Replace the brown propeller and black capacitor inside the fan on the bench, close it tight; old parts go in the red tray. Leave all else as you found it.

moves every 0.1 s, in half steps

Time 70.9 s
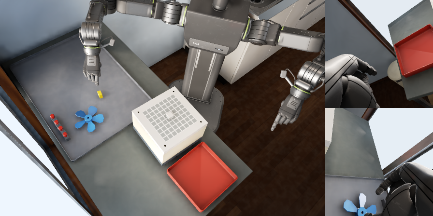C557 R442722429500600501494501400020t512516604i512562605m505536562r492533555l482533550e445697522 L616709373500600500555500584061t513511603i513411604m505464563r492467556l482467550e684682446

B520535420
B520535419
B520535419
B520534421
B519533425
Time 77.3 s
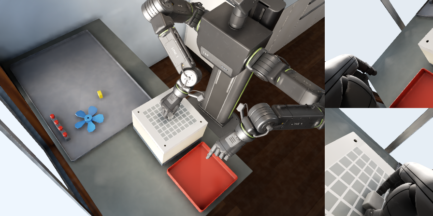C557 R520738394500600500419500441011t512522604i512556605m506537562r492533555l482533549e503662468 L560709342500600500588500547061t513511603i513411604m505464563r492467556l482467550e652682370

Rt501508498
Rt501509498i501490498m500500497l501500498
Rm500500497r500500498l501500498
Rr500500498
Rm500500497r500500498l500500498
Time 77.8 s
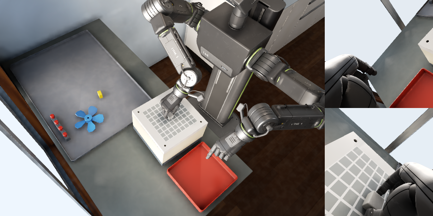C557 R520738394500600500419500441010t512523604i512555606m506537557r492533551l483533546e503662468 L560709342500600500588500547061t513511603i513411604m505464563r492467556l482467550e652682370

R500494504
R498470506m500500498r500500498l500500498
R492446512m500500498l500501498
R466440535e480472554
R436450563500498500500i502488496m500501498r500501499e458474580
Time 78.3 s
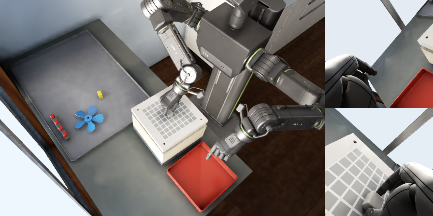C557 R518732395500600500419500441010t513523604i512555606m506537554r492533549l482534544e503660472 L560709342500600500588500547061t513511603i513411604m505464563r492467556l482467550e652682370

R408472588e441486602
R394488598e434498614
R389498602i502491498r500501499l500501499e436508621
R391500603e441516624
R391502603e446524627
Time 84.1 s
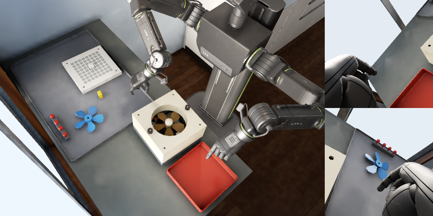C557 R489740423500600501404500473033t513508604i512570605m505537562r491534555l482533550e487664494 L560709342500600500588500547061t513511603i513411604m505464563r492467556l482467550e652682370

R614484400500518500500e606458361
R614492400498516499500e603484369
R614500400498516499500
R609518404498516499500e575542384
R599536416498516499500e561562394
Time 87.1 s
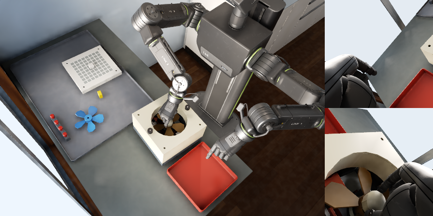C557 R520752394501600502453502412014t513521604i513558605m506537554r492535548l482533544e491677471 L560709342500600500588500547061t513511603i513411604m505464563r492467556l482467550e652682370

R501500506498358499500t502526490r500501499
R501500503497366498500
R499500502497372498500
R499500502497374498500t502525491i505473489r500501499l500501500e469596508
R499500502498366496500
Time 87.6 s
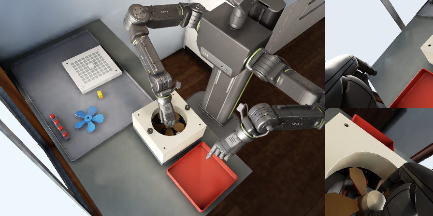C557 R520752394498600502542502409015t514521604i512559605m506538553r492536547l482535543e482688480 L560709342500600500588500547061t513511603i513411604m505464563r492467556l482467550e652683370

R499500502499356494500
R501500503499348494500e531596430
R502500504500360493500t499527490i505472489e550556415 Le498500499
R502498504499400494500
hold
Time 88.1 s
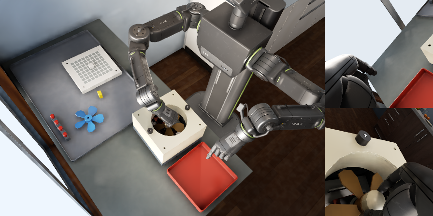C557 R520752394499600501598501478015t514521604i514558605m506538553r492536547l481535543e486703469 L560709342500600500588500547061t513511603i513411604m505464563r492467556l482467550e652682370

R501500506499478497500
hold
R502500504
Rt505524492i502473490
R501500503500502500500t502511497i500487497
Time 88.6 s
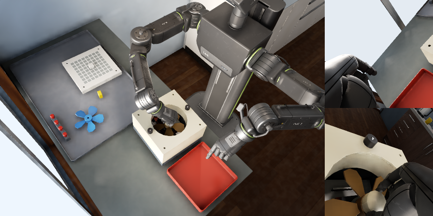C557 R520752394500600500599500488015t511521604i514558605m506538553r492536547l481535543e487704467 L560709342500600500588500547061t513511603i513411604m505464563r492467556l482467550e652682370

R501500503500508500500t500501500i501500500
R499500502500540500500t499500500i502501500
R499500502501584503500t499499500i501502500e464470555
R499500502499620502500t499499499i501502500
R500498504499640502500t500497499i501503500e470410569
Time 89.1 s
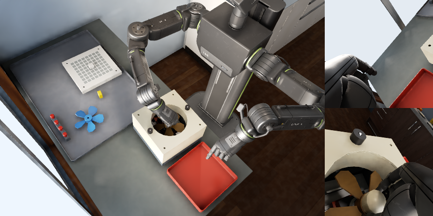C557 R519753394498600501589502454019t510518604i514562605m506538553r492536547l481535543e483700473 L560709342500600500588500547061t513511603i513411604m505464563r492467556l482467550e652682370

R502496504497636498500t502493500i500506500m500499504r500498502l501498502e496382547
R505494503497624498500t502495501i499505500m500500505r500499502l500499502e532348516
R504496505497612498500i498502500m500500505r500498505l500499504
R503498507499606497500i498499500m500500505l500499503e565378480
R500498507499604497500t501501500e541442481
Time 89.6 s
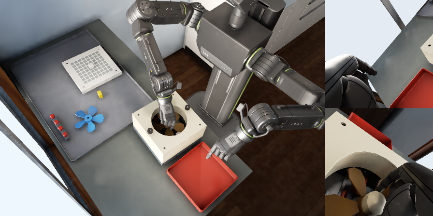C557 R520753394499600502524502403027t512512604i513567605m506537559r492534552l482533547e489674477 L560709342500600500588500547061t513511603i513411604m505464563r492467556l482467550e652683370

R500498504497606498500m500499503r500500502l500500501e519492479
R498496499494618501500l500500501e502534468
R498494496496632502500r500500502l501500501e512546448
R501494498496644502500r500500502l501500502e539530428
R500496500499650502500e581494412
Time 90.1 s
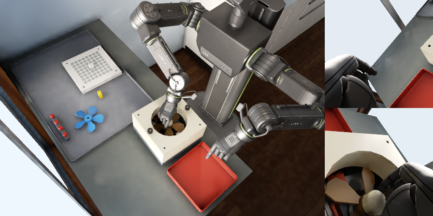C557 R520752394501600501446502416025t513513604i513566605m506536562r492534554l482533549e492676470 L560709342500600500588500547061t513511603i513411604m505464563r492467556l482467550e652683370

R502498501498650503500
R501496503500646504500e610482414
R502498504501610503500e589488436
R502496504501566503500
hold
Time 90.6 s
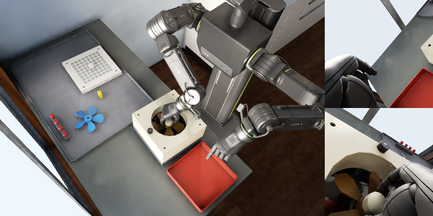C557 R520752394500600500401500486025t513513604i513566605m506536562r492534555l482533550e509673456 L560709342500600500588500547061t513511603i513411604m505464563r492467556l482467550e652682370

R501498506500510500500
hold
hold
hold
hold
Rt500502500i500497500
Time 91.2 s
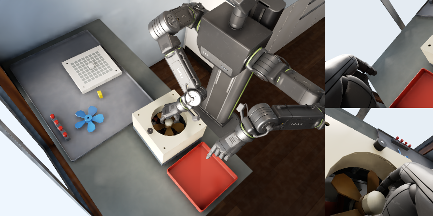C557 R520752394500600500400500490025t513513604i513566605m506536562r492534555l482533550e510673455 L560709342500600500588500547061t513511603i513411604m505464563r492467556l482467550e652682370

R501498503t500508500i500495500
Rt500510500i500495500
Rt500504500i500494500
Rt500498500i500494500
Rt500504499i500495499
Rt501511498i502491498m500500498r500500498l500500499
Ri502490497m500500497l500500498
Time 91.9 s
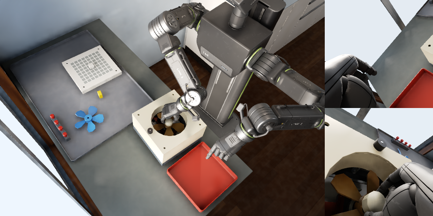C557 R520752394500600501400500490016t513519604i513559605m506536562r492534555l482533549e510673455 L560709342500600500588500547061t513511603i513411604m505464563r492467556l482467550e652682370

R501498503500494500500r500500497
R501498503500458500500t500511498i501489498m500500497l501500498e463510521
R499498502500412500500i501489498r500500498l501500498e442498546
R499498502498376499500m500500497r500500498
R500498504498356499500r500500498l500500498e404514583
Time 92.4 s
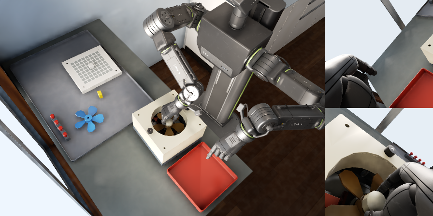C557 R520752394500600501406500465015t513520605i513559605m506536557r492534551l483533546e504673460 L560709342500600500588500547061t513511603i513411604m505464563r492467556l482467550e652682370

R502498504498350499500t501513497i502488497m500500497r500500498e394538591
R502500504498348499500t501514496i502486496r500500498l500500498e397554593
R500500504498352499500t501515496i502485496m500500498
R500500504498358499500m500501498r499501498l500501499
R500498504498366499500
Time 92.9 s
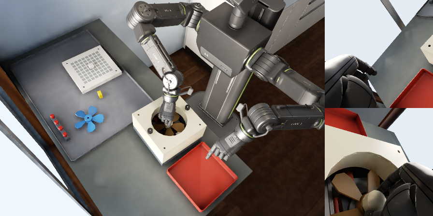C557 R520752394500600502490502401015t513521604i513560605m506537553r492534548l482534544e486680477 L560709342500600500588500547061t513511603i513411604m505464563r492467556l482467550e652683370

R499498502497372498500l500501499
R499498502497374498500
R500498500498368496500
R499498502499358494500i502484496r500501499l500501500
R501500503499350494500
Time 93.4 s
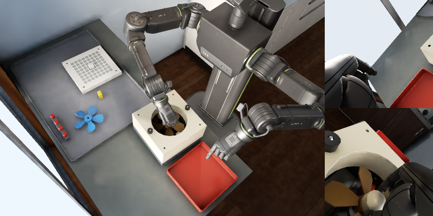C557 R519752394498600502570503429015t514520604i513559605m506537553r491535547l482535543e481697478 L560709343500600500588500547061t513511603i513411604m505464563r492467556l482467550e652683370

R502498504500358493500e550554415 Le500498500
R502498504499396494500
hold
R502498504499476497500
hold
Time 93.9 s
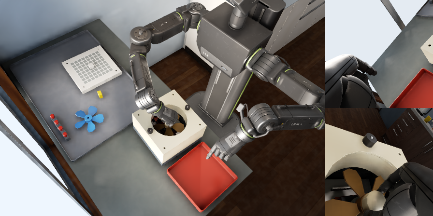C557 R520752394500600500599500487015t514520604i512559605m506537553r491535547l482535543e487704467 L560709342500600500588500547061t513511603i513411604m505464563r492467556l482467550e652682370

hold
hold
Rt499515496r500501500
hold
hold
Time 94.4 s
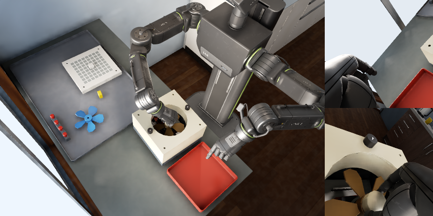C557 R520752394500600500599500487015t513520604i512559605m506537553r492536547l482535543e487704467 L560709342500600500588500547061t513511603i513411604m505464563r492467556l482467550e652682370

R503498502
hold
hold
hold
R501498503500504500500t499511498i502489498
R501498503500514500500t500503499i501497499
